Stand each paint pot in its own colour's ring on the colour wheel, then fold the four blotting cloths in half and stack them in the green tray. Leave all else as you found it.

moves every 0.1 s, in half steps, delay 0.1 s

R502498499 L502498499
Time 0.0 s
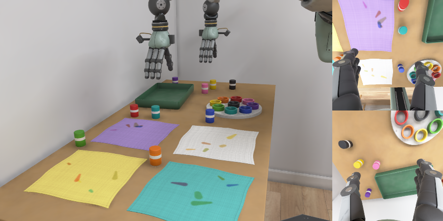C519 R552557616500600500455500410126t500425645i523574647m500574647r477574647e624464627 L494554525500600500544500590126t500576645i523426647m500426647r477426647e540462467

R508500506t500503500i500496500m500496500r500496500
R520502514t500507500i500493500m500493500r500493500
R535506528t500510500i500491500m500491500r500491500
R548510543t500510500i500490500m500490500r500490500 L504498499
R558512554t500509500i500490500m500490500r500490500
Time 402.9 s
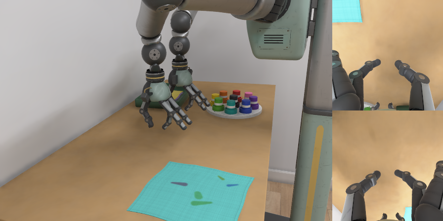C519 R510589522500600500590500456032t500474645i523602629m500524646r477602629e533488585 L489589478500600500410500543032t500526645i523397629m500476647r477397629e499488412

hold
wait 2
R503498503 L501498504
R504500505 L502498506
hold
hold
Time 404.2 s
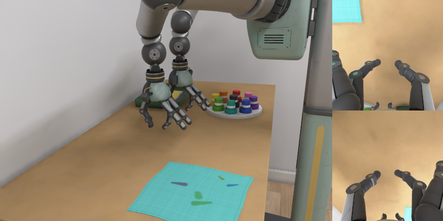C519 R511589521500600500590500457032t500474645i523602629m500524646r477602629e534488583 L489589476500600499410501543032t500526645i523397629m500476647r477397629e499488410

B479529499
B473537500
B469543500
B466547499
B463550499
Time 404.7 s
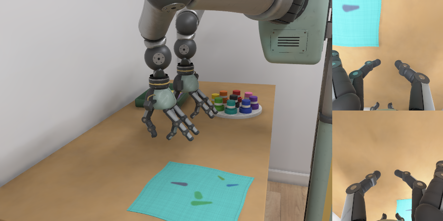C519 R515589495500600500590500456032t500474645i523602629m500524646r477602629e538488558 L494589451500600500410500543032t500526645i523397629m500476647r477397629e503488385

B461553500
R503498503 B460556500
B460556499
B461554499
B462552500
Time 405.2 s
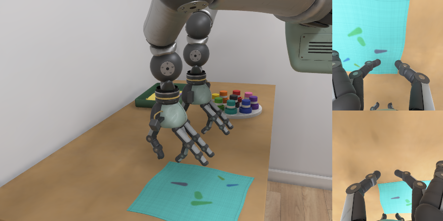C519 R521589459500600500590500456032t500474645i523602629m500524646r477602629e544488523 L499589415500600500410500544032t500526645i523397629m500476647r477397629e509488350

L502496506 B465549500
B468544499
B472538499
B477532500
B482525500
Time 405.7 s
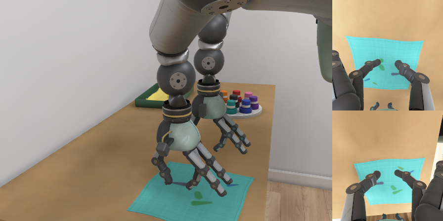C519 R525589432500600500590500456032t500474645i523602629m500524646r477602629e549488495 L504589388500600500410500544032t500526645i523397629m500476647r477397629e513488323

B488517500
B494508500
hold
hold
hold
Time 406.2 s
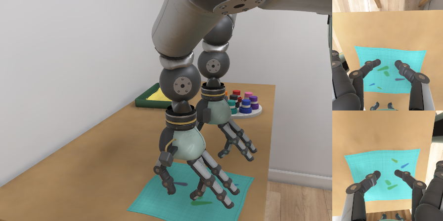C519 R526589427500600500590500456032t500474645i523602629m500524646r477602629e550488490 L505589383500600500410500544032t500526645i523397629m500476647r477397629e513488317

hold
hold
hold
hold
hold
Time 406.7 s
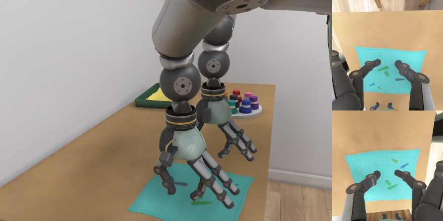C519 R526589426500600500590500456032t500474645i523602629m500524646r477602629e550488489 L505589382500600500410500544032t500526645i523397629m500476647r477397629e514488317

hold
Lt500503500m500501500
Lt500521500m500508502
Lt500521500
Lm500510500
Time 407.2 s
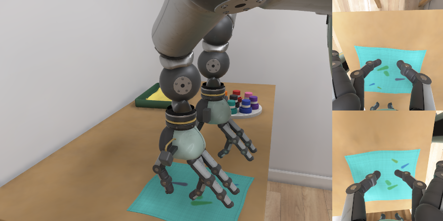C519 R526589427500600500590500456032t500474645i523602629m500524646r477602629e550488490 L505589382500600500410500544041t500539646i523397629m500481648r477397629e514488317

Lm500511498
hold
hold
hold
hold
hold
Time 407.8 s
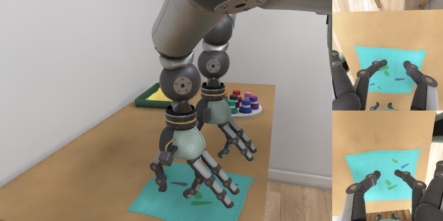C519 R526589427500600500590500456032t500474645i523602629m500524646r477602629e550488490 L505589383500600500410500544038t500547645i523397629m500492647r477397629e514488317

Rt500480500m500492502
Rt500478500
Rm500491501
Rm500489498
hold
Rm500494499
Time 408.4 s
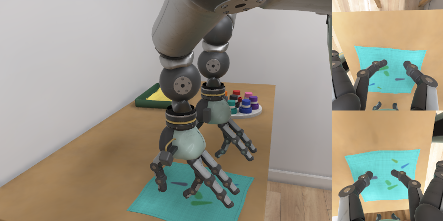C519 R526589427500600500590500456040t500454645i523602629m500512647r477602629e550488490 L505589383500600500410500544038t500547645i523397629m500492646r477397629e514488317

hold
hold
hold
R503508503 L506508504
R506518506 L511518507
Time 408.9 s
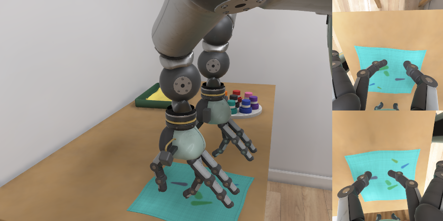C519 R526590427500600500590500456037t500453645i523602629m500508647r477602629e550489490 L505590383500600500410500544038t500547645i523397629m500492646r477397629e513488317

R506528511500498500500 L514528510500498500500
R507534513 L515534512501498502500
R508536510 L514536510
R506536506 L511536507e492530507
R503532503 L507532502
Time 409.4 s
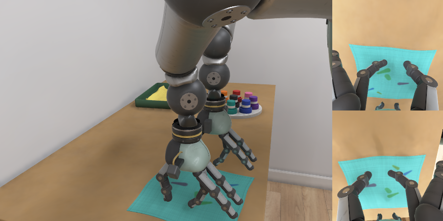C519 R527599429500600500590500457037t500453645i523602629m500508647r477602629e550494490 L508599385500600500410500543038t500547645i523397629m500492646r477397629e511493321

R503524501500498500500 L504526501
R503512501 L503512501
hold
R503498501
hold
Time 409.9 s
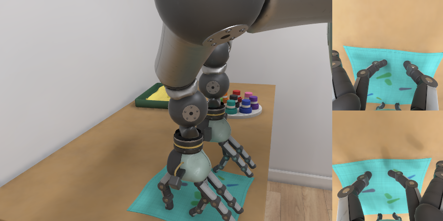C519 R527603429500600500591500458037t500453645i523602629m500508647r477602629e550496490 L508603385500600500410500543038t500547645i523397629m500492646r477397629e510495321

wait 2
R503504501 L501502502
R503508501 L501506502
R503508501 L501508502
R504508501 L501508502
hold
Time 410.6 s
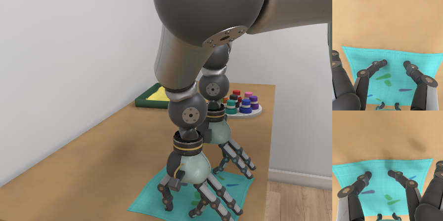C519 R527604429500600500591500458037t500453645i523602629m500508647r477602629e550497490 L507605385500600500410500543038t500547645i523397629m500492646r477397629e510496322

hold
hold
hold
R502502499 L503502501
hold
R503504501 L503502501
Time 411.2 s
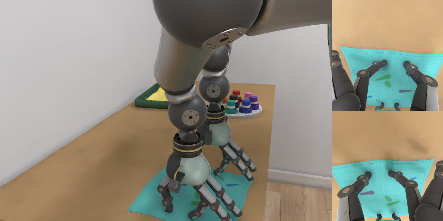C519 R527605429500600500591500458037t500453645i523602629m500507646r477602629e550498489 L508605385500600500410500543038t500547645i523397629m500492646r477397629e510496322

L503504501
R501502502
hold
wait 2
R501502502499500498500 L501502502499498498500
hold
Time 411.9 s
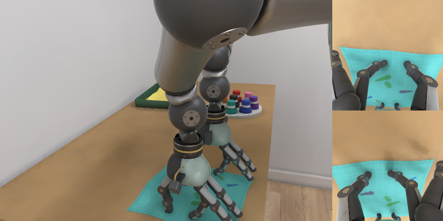C519 R528605429500600500591500458037t500452645i523602629m500507646r477602629e550498489 L508606385500600500410500543038t500548645i523397629m500493646r477397629e509496322

hold
hold
L502502499
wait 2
Lt500480500
Lt500476500
hold
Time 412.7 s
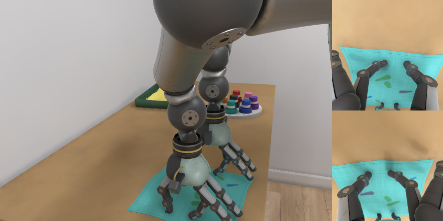C519 R527605429501600500591499458037t500453645i523602629m500507646r477602629e550498489 L507605386500600500409500542033t500542646i523397629m500492646r477397629e509496322

hold
Lt500489499
L508504497
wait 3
Rt500519500
Rt500524500
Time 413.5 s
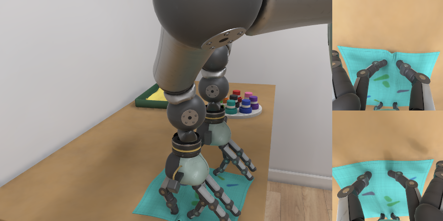C519 R527605429501600500591499458037t500453645i523602629m500507646r477602629e550498489 L507605386499600501409499542020t500530646i523397629m500492646r477397629e510496322

hold
hold
Rt500512499
hold
hold
hold
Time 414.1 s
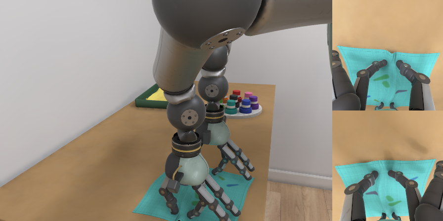C519 R527605430500600500591501458021t500470646i523602629m500508647r477602629e550497489 L507605386499600501409499542020t500529646i523397629m500492646r477397629e510496322

hold
R508506497499500498500 L509504497499500498500
R509506497500500500500 L509504497500500500500
hold
hold
hold
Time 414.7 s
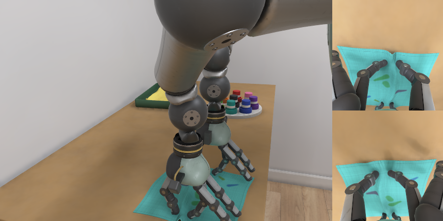C519 R527605429498600501590502457020t500470646i523602629m500507647r477602629e550497489 L507605386498600501409498542019t500529646i523397629m500492646r477397629e510496321

Lt500480498
hold
Lt500480497
L507504495
Lt500489497
Lt500484495
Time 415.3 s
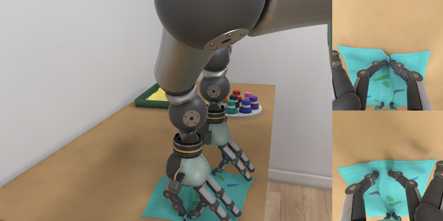C519 R527605429498600501590502457019t500470646i523602629m500507647r477602629e550497489 L507605386499600501409498542003t500513645i523397629m500492646r477397629e510496321

R508504499499500498500 Lt500480492
Lt500486495
Lt500494498
Lt500498499
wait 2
Rt500512499 Lt500498499
Rt500514499
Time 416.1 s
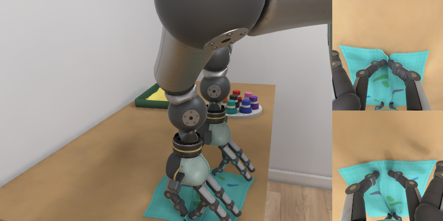C519 R527605429498600501590502457018t500472646i523602629m500508647r477602629e550497489 L507605386499600501409499542002t500509645i523397629m500490647r477397629e510496322

hold
hold
hold
hold
hold
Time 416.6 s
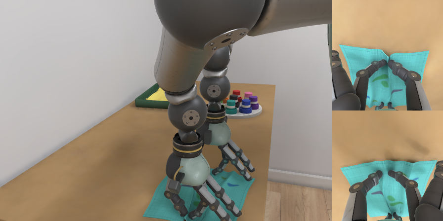C519 R527605430498600501590502457011t500479646i523602629m500508647r477602629e550497489 L507605386499600501409499542002t500509645i523397629m500490647r477397629e510496322

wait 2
R508496497
R509486497
R513480495
R518482492
R522490490
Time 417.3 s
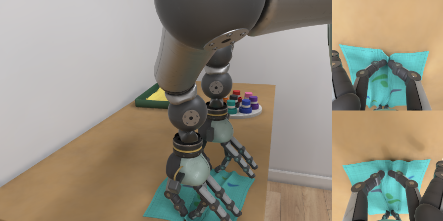C519 R529602428499600501590501457006t500485645i523602629m500508647r477602629e550496489 L507605386499600501409499542002t500509645i523397629m500490647r477397629e510496322

R522496490
R514498493
hold
hold
L503498501500500500500
hold
